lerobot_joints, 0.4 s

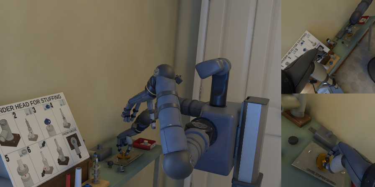R joints 88 23 -94 115 -130 89 -87, 494 -10 36, 0 0 -100, 100 0 0, 8, tips 16 30 124, 16 62 125, 7 45 63, -10 43 56, -22 42 51. L joints 98 98 -32 128 123 -105 24, 250 350 317, 0 0 -100, -94 34 0, 96, tips 15 12 123, 21 -106 124, 4 -106 125, -13 -107 122, -28 -104 102. Torso joints 620. Base. Camera -262 1520 669, 40 -90 -19, -91 -42 7
{"right_j1.pos": 88.3, "right_j2.pos": 23.0, "right_j3.pos": -93.6, "right_j4.pos": 114.9, "right_j5.pos": -130.1, "right_j6.pos": 88.6, "right_j7.pos": -86.5, "right_grip.pos": 9, "right_thumb_x.pos": 16.3, "right_thumb_y.pos": 30.5, "right_thumb_z.pos": 124.3, "right_index_x.pos": 16.0, "right_index_y.pos": 61.9, "right_index_z.pos": 125.3, "right_middle_x.pos": 6.5, "right_middle_y.pos": 45.4, "right_middle_z.pos": 62.7, "right_ring_x.pos": -10.0, "right_ring_y.pos": 43.3, "right_ring_z.pos": 55.8, "right_little_x.pos": -22.1, "right_little_y.pos": 42.1, "right_little_z.pos": 50.6, "left_j1.pos": 98.4, "left_j2.pos": 97.8, "left_j3.pos": -31.6, "left_j4.pos": 127.8, "left_j5.pos": 123.3, "left_j6.pos": -104.8, "left_j7.pos": 23.5, "left_grip.pos": 100, "left_thumb_x.pos": 15.1, "left_thumb_y.pos": 12.0, "left_thumb_z.pos": 123.1, "left_index_x.pos": 21.1, "left_index_y.pos": -105.7, "left_index_z.pos": 124.2, "left_middle_x.pos": 4.0, "left_middle_y.pos": -106.2, "left_middle_z.pos": 125.3, "left_ring_x.pos": -12.5, "left_ring_y.pos": -106.9, "left_ring_z.pos": 121.5, "left_little_x.pos": -28.1, "left_little_y.pos": -104.4, "left_little_z.pos": 102.2, "t1.pos": 619.9, "forward.pos": 0.0, "left.pos": 0.0, "turn_left.pos": 0.0}

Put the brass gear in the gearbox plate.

{"right_j1.pos": 89.0, "right_j2.pos": 23.0, "right_j3.pos": -93.0, "right_j4.pos": 115.0, "right_j5.pos": -129.1, "right_j6.pos": 89.0, "right_j7.pos": -86.8, "right_grip.pos": 16, "right_thumb_x.pos": 16.5, "right_thumb_y.pos": 24.3, "right_thumb_z.pos": 124.4, "right_index_x.pos": 15.9, "right_index_y.pos": 68.3, "right_index_z.pos": 125.3, "right_middle_x.pos": 6.5, "right_middle_y.pos": 44.9, "right_middle_z.pos": 63.0, "right_ring_x.pos": -10.1, "right_ring_y.pos": 42.9, "right_ring_z.pos": 56.8, "right_little_x.pos": -21.7, "right_little_y.pos": 42.1, "right_little_z.pos": 50.5, "left_j1.pos": 98.4, "left_j2.pos": 97.8, "left_j3.pos": -31.6, "left_j4.pos": 127.8, "left_j5.pos": 123.4, "left_j6.pos": -104.8, "left_j7.pos": 23.5, "left_grip.pos": 100, "left_thumb_x.pos": 15.1, "left_thumb_y.pos": 12.0, "left_thumb_z.pos": 123.1, "left_index_x.pos": 21.1, "left_index_y.pos": -105.7, "left_index_z.pos": 124.2, "left_middle_x.pos": 4.0, "left_middle_y.pos": -106.2, "left_middle_z.pos": 125.3, "left_ring_x.pos": -12.5, "left_ring_y.pos": -106.9, "left_ring_z.pos": 121.5, "left_little_x.pos": -28.1, "left_little_y.pos": -104.4, "left_little_z.pos": 102.2, "t1.pos": 619.9, "forward.pos": 0.0, "left.pos": 0.1, "turn_left.pos": 0.0}
